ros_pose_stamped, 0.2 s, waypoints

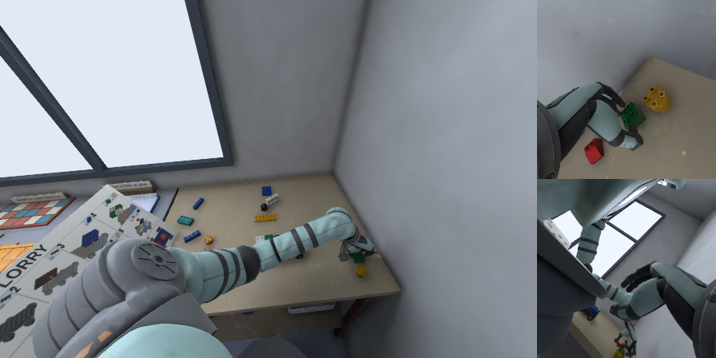R 198 -103 156, 29 82 -50, 17 47 87, 35, tips 13 16 104, 18 63 106, 4 64 105. L 519 47 15, 0 1 -100, -66 75 0, 22, tips 14 -16 90, 14 -64 91, 5 -37 63. Base. Head 40 35. Camera 103 56 623, 58 53 -63, 64 -77 -6
right_pose: {position: {x: 0.1982, y: -0.1026, z: 0.1563}, orientation: {x: 0.147, y: 0.854, z: 0.493, w: 0.084}}
right_gripper: {position: 0.0350}
right_thumb: {thumb_x: 0.0126, thumb_y: 0.0157, thumb_z: 0.1044}
right_index: {index_x: 0.0177, index_y: 0.0629, index_z: 0.1056}
right_middle: {middle_x: 0.0037, middle_y: 0.0636, middle_z: 0.1051}
left_pose: {position: {x: 0.5192, y: 0.0468, z: 0.0148}, orientation: {x: -0.355, y: 0.935, z: 0.002, w: 0.002}}
left_gripper: {position: 0.0221}
left_thumb: {thumb_x: 0.0138, thumb_y: -0.0156, thumb_z: 0.0904}
left_index: {index_x: 0.0137, index_y: -0.0638, index_z: 0.0910}
left_middle: {middle_x: 0.0052, middle_y: -0.0367, middle_z: 0.0629}
base: {forward: 0.0000, left: 0.0000, turn_left: 0.000}
head: {pan: 0.698, tilt: 0.612}

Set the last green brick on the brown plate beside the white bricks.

right_pose: {position: {x: 0.1981, y: -0.1026, z: 0.1564}, orientation: {x: 0.147, y: 0.854, z: 0.492, w: 0.084}}
right_gripper: {position: 0.0349}
right_thumb: {thumb_x: 0.0127, thumb_y: 0.0154, thumb_z: 0.1045}
right_index: {index_x: 0.0176, index_y: 0.0631, index_z: 0.1056}
left_pose: {position: {x: 0.5190, y: 0.0464, z: 0.0120}, orientation: {x: -0.355, y: 0.935, z: 0.002, w: 0.002}}
left_gripper: {position: 0.0222}
left_thumb: {thumb_x: 0.0138, thumb_y: -0.0155, thumb_z: 0.0904}
left_index: {index_x: 0.0137, index_y: -0.0638, index_z: 0.0909}
left_middle: {middle_x: 0.0052, middle_y: -0.0368, middle_z: 0.0632}
